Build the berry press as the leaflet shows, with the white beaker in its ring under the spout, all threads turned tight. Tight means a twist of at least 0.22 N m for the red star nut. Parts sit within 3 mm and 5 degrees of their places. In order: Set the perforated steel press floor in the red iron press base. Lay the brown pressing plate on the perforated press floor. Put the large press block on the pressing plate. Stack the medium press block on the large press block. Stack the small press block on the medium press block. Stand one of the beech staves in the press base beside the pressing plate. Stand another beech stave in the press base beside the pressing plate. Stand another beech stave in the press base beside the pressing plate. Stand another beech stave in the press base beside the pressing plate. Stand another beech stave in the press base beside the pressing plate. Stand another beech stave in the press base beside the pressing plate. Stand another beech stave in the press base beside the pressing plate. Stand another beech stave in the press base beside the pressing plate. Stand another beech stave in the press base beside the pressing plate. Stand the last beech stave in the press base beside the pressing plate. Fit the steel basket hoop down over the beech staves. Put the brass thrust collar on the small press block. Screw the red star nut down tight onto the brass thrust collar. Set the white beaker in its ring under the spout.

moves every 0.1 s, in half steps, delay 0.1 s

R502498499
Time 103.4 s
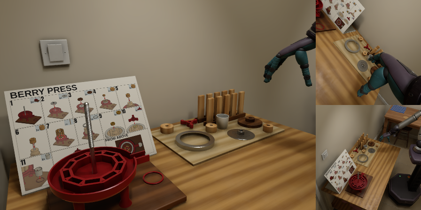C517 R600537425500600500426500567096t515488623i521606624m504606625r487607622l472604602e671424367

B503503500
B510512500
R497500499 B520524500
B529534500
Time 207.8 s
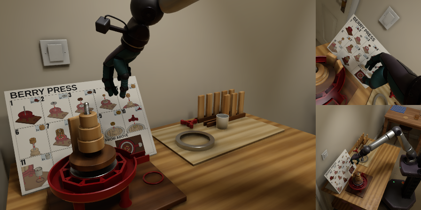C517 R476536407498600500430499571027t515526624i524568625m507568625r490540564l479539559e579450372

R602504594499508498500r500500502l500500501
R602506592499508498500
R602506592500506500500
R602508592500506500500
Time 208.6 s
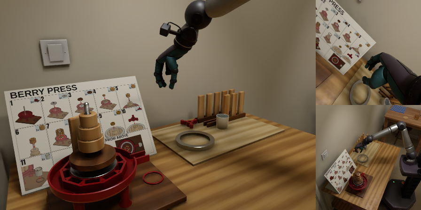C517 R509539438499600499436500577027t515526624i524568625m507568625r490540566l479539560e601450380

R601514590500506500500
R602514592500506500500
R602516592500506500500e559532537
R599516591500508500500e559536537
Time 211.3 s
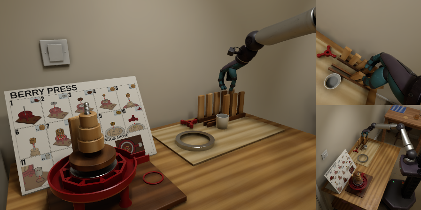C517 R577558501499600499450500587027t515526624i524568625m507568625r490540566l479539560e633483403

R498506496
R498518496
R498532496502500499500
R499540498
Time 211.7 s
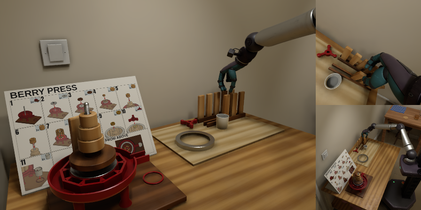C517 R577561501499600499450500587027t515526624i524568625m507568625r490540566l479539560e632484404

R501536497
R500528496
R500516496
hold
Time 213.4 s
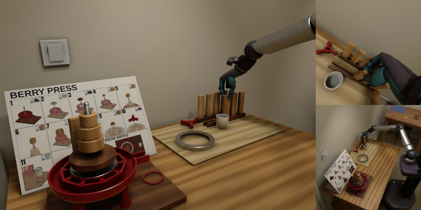C517 R577567501500600500450500587010t515532624i524557625m507557625r490540566l479539560e632486405

Rt501513496i499495498m499494497r500500497l500500498
R499496498t502519493i498492497m499491496l501500497
R499482498t502517494r500500497
R499464498t502518494i498490497m500490496r500500497l501501497
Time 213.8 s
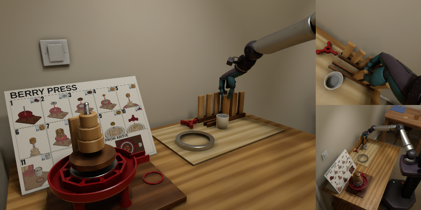C517 R577567501500600500450500587007t515534624i523557625m506556625r490540563l479539557e632486405

R497440495r500500497
R492424488l500500498
R473412470500496500500r500501497l500500498e501454478
R453410451500490500500
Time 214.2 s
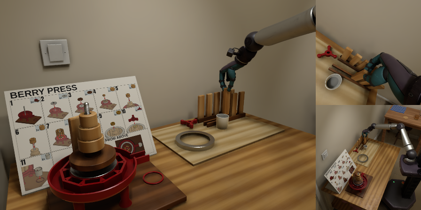C517 R574553499500600500449500586007t515534624i523556625m507555625r490541559l479540554e632479402

R434416433500486500500r500501497l500501498
R423424423500482500500
R415434416500482500500
R412442413500482500500t501519493r500501499l500501498
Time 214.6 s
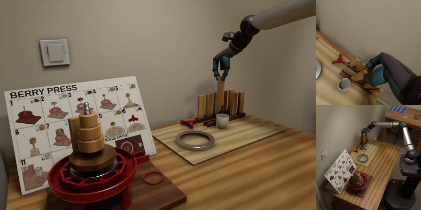C517 R561540486500600501440499580007t515534624i523556625m507555625r490541557l478541552e630469396

R410446409500482500500e480456470
R407450408498480501500
R407454408498482501500r499501499
R407456408500482500500
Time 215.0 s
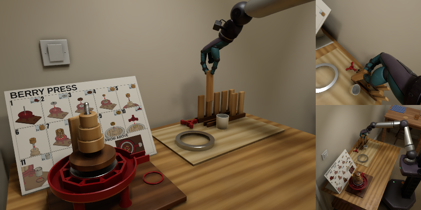C517 R544532470500600500432500573007t515534624i523556625m507555625r490542556l478541551e626461390

R406460406500482500500
R406460406500482500500e469474481
R407464408498482501500
R407464408498482501500
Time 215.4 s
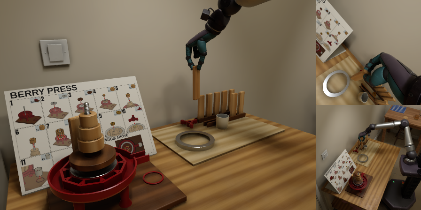C517 R527525454500600500424500565007t515534624i523556625m507555625r490543556l478541551e620455386

R406466406500482500500
R406466405500482500500
R406468406500482500500
R406470406500482500500e453492493
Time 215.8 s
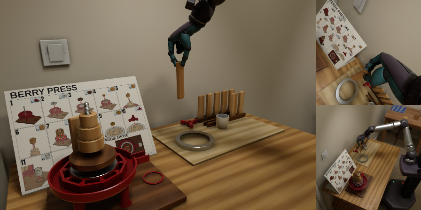C517 R512520440500600500418500557007t515534624i523556625m507555625r490543556l478541551e612452383

R405470407500482500500
R405472407500482500500
R406474406500482500500
R406476405499482503500
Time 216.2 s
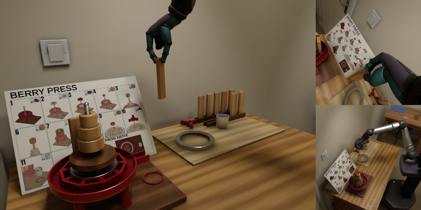C517 R495516423500600500412500548007t515534624i523556625m507555625r490543556l478541551e603451381

R406476406499482503500e437508498
R406476406501482502500e434512500
R405478407500482500500e428516500
R404480406500480500500e423518496
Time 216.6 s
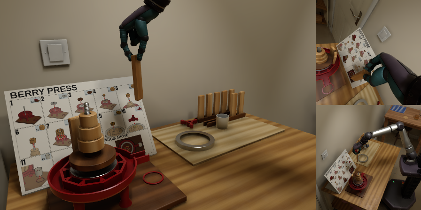C517 R478512407500600500407500538007t515534624i523556625m507555625r490543556l478541551e591452381

R406482405500480500500e417522492
R406484406501480502500e415526488
R406484406501482502500e411530484
R406488406500480500500e408534481
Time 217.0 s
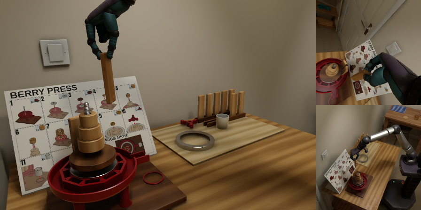C517 R460509390500600500404500526007t515534624i523556625m507555625r490543556l478541551e577456379

R407492408500480500500e405538475
R412498413501480502500e408542472
R426506426501484502500
R445516442501488502500
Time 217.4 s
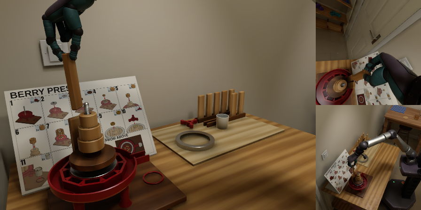C517 R444509375500600500401500515007t515534624i523556625m507555625r490543556l478541551e561463374

R469538466
R486562484i499492497m498490495
R499588498
R503604501498500501500
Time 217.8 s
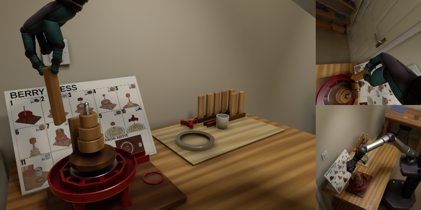C517 R439521371500600500401500512007t515534624i524556625m506555625r490543556l478541551e556467373

R504604500e493528523
R504590500
R504564498
R504542500
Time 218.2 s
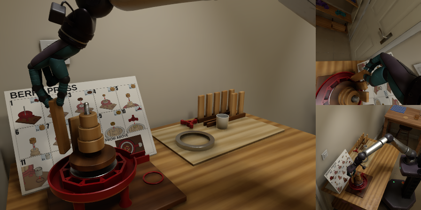C517 R439535371500600500401500512007t515534624i524556625m505555625r490543556l478541551e555471377

R503522501
hold
hold
hold
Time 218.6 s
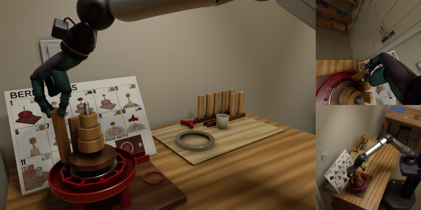C517 R439538371500600500401500512007t515534624i524556625m505555625r490543556l478541551e555472377

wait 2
R505496502
hold
R507498501
R505498502
hold
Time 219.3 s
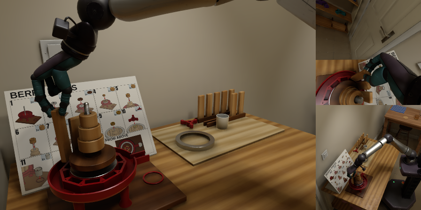C517 R440538371500600500401500512007t515534624i524556625m505555625r490543556l478541551e555471377

hold
hold
R504498498501498502500
R510500498
R514502496500498504500
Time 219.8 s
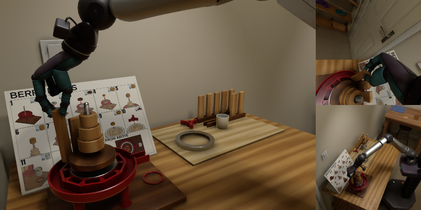C517 R440538371499600500401499511007t515534624i524556625m505555625r490543556l478541551e556471377

R516504497499496507500
R514506496
R508508498
R504510500
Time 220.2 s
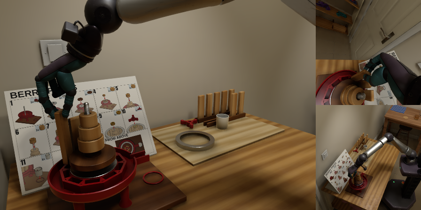C517 R442540370496600500401496510007t515534624i524556625m505555625r490543556l478541551e558470379

R504512500
R504512498
R504512498
R502512499
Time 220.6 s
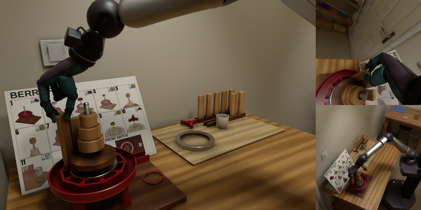C517 R442542370496600499401496510007t515534624i524556625m505555625r490543556l478541551e558470379

R503512501
R503512501
R503512501
R503512501
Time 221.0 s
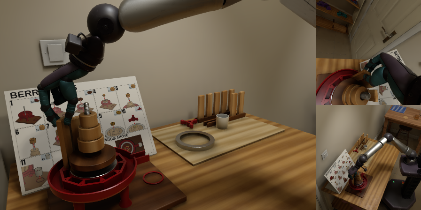C517 R442545370496600499401496510007t515534624i524556625m505555625r490543556l478541551e557471379

R503510501
Ri498491496
hold
R504498500
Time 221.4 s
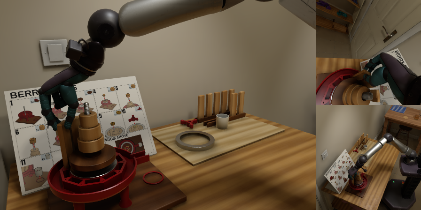C517 R442546370496600499401496510007t515534624i524556625m505555625r490543556l478541551e557472379

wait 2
R503500501t501511497i499495498m500494497
R502498499t500502500i500499500m500499500
R502484499t500498500i500502500m500502500
R505468502t500497500i500504500m500504500
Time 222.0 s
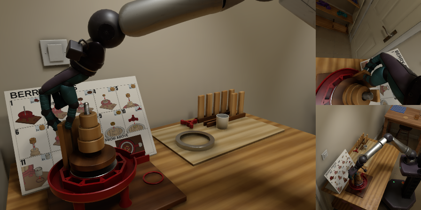C517 R442545370496600499401496510010t514532624i524557625m506557626r490543556l478541551e557471379

R516448510501502502500t500493500i501509500m500511500r500499501l500499501e520484506
R531438525500506500500t500492500i500510500m500511500r501497503l501498503
R555440547500510500500t500496500m500508500r500498506l500499504
R576448569500516500500i499503500m501502500r500499504l501499503
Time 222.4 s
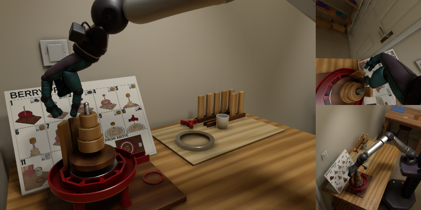C517 R446537374496600500401496513027t514525624i524567625m506568626r490540559l478540553e563467380

R591460584500518500500r500500503l501499505
R598472589499520498500r500500502l501499504e584460516
R599482591499520498500r500500502e585468518
R600490593499518498500r500500502l500500502
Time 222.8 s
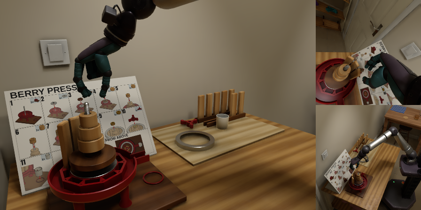C517 R462531390496600500403496524026t515526624i524567625m507567626r490540563l479539558e578459383

R600494593499518498500r500500502
R602498592499518498500r500500502
R601500590500518500500r500500502
R602504592500518500500e574490508
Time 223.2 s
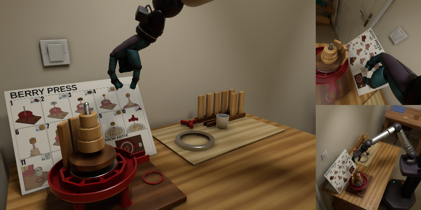C517 R482531408496600500407497536026t515526624i524567625m507567626r490540565l479539559e592454384

R600504593502518499500e570496510
R600508593499518498500
R599508591499518498500
R601510590499518498500
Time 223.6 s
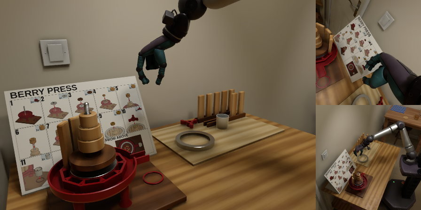C517 R500532425497600500411497546026t515526624i524567625m507567626r490540566l479539559e605454385

R599512591499518498500
R599512591500518500500e558512511
R599514591500516500500e557518514
R599514591502516499500e555520514
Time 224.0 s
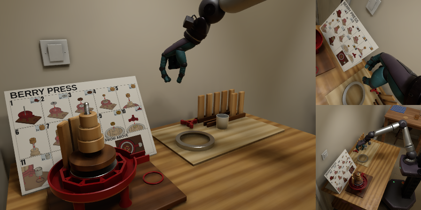C517 R517535441497600501417497555026t515526624i524567625m507567626r490540566l479539559e615455387

R599516591501518497500
R598518589499518498500
R598518589499518498500
R598518589500518500500
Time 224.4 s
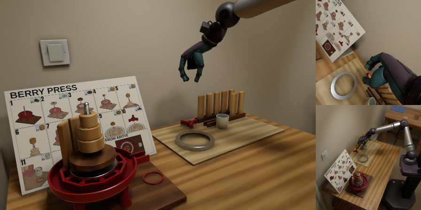C517 R534538457498600500423498564026t515526624i524567625m507567626r490540566l479539559e624459389

R598520589500518500500e541534518
R598522589500518500500e540538521
R598522589502516499500e537540523
R598524589502518499500e532540523
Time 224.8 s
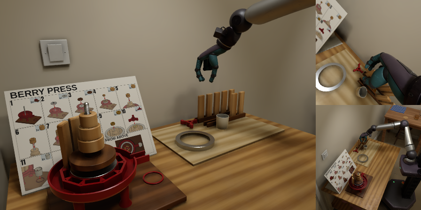C517 R552542474498600501431498572026t515526624i524567625m507567626r490540566l479539559e631465393

R597526587499518498500
R597528587499518498500
R595528588500518500500
R595530586502518499500
